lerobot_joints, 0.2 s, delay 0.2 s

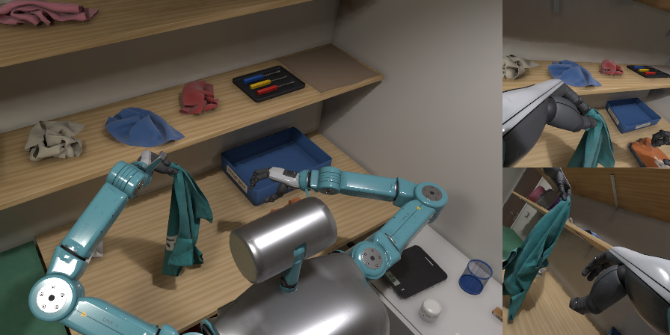R joints 121 84 -109 134 70 -22 38, 455 -198 336, 39 46 -80, 70 41 58, 47, tips 15 16 125, 21 78 125, 4 78 125. L joints 115 44 -72 102 91 -63 86, 509 65 502, 3 -75 -66, -100 -4 0, 0, tips 14 -40 125, 21 -52 126, 3 -49 126. Torso joints 337. Base. Camera -372 408 1311, 63 -43 -65, -54 -84 4
{"right_j1.pos": 121.2, "right_j2.pos": 83.8, "right_j3.pos": -109.0, "right_j4.pos": 134.2, "right_j5.pos": 69.7, "right_j6.pos": -21.6, "right_j7.pos": 37.9, "right_grip.pos": 49, "right_thumb_x.pos": 15.3, "right_thumb_y.pos": 15.8, "right_thumb_z.pos": 124.6, "right_index_x.pos": 20.9, "right_index_y.pos": 78.1, "right_index_z.pos": 125.5, "right_middle_x.pos": 4.3, "right_middle_y.pos": 78.1, "right_middle_z.pos": 125.4, "left_j1.pos": 115.4, "left_j2.pos": 43.9, "left_j3.pos": -71.9, "left_j4.pos": 102.2, "left_j5.pos": 90.5, "left_j6.pos": -62.7, "left_j7.pos": 85.8, "left_grip.pos": 0, "left_thumb_x.pos": 14.4, "left_thumb_y.pos": -39.7, "left_thumb_z.pos": 125.4, "left_index_x.pos": 21.1, "left_index_y.pos": -51.8, "left_index_z.pos": 125.8, "left_middle_x.pos": 2.9, "left_middle_y.pos": -48.7, "left_middle_z.pos": 126.4, "t1.pos": 337.1, "forward.pos": 0.0, "left.pos": 0.0, "turn_left.pos": 0.0}

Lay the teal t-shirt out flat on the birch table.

{"right_j1.pos": 124.5, "right_j2.pos": 80.5, "right_j3.pos": -112.9, "right_j4.pos": 130.5, "right_j5.pos": 75.7, "right_j6.pos": -22.7, "right_j7.pos": 41.7, "right_grip.pos": 50, "right_thumb_x.pos": 15.3, "right_thumb_y.pos": 15.1, "right_thumb_z.pos": 124.7, "right_index_x.pos": 20.9, "right_index_y.pos": 78.1, "right_index_z.pos": 125.5, "right_middle_x.pos": 4.3, "right_middle_y.pos": 78.3, "right_middle_z.pos": 125.4, "left_j1.pos": 116.2, "left_j2.pos": 43.7, "left_j3.pos": -72.7, "left_j4.pos": 103.2, "left_j5.pos": 88.2, "left_j6.pos": -63.3, "left_j7.pos": 89.4, "left_grip.pos": 0, "left_thumb_x.pos": 19.7, "left_thumb_y.pos": -77.9, "left_thumb_z.pos": 105.9, "left_index_x.pos": 18.9, "left_index_y.pos": -28.3, "left_index_z.pos": 113.5, "left_middle_x.pos": 5.5, "left_middle_y.pos": -35.0, "left_middle_z.pos": 119.0, "t1.pos": 337.9, "forward.pos": 0.0, "left.pos": 0.0, "turn_left.pos": 0.0}
